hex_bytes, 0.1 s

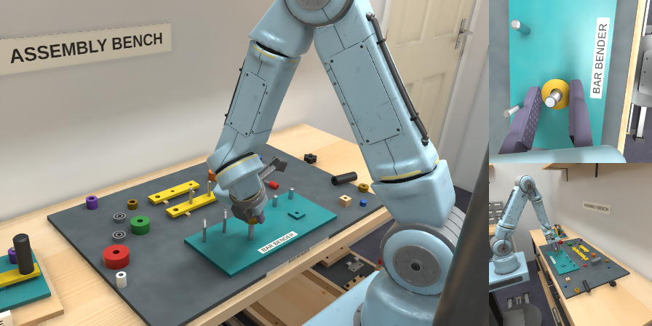R 57 535 827, 28 85 45, 84 1 -54, 30. Base. Camera 622, 2 44 90, 100 -5 0

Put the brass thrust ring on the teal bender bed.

79D7FF89780680B803B8E800800800
